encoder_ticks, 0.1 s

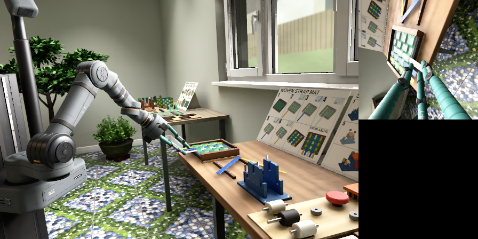R joints 17 -97 36 101 -86 38 -49, 461 442 43, 60 38 -70, 17 -92 -36, 27. Torso joints 567. Base. Camera 809 -665 384, -30 94 -17, 95 29 -8
2247,949,2458,3194,1067,2476,1495,27,567,0,0,2048

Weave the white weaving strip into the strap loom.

2253,943,2460,3193,1058,2476,1503,38,567,0,0,2048
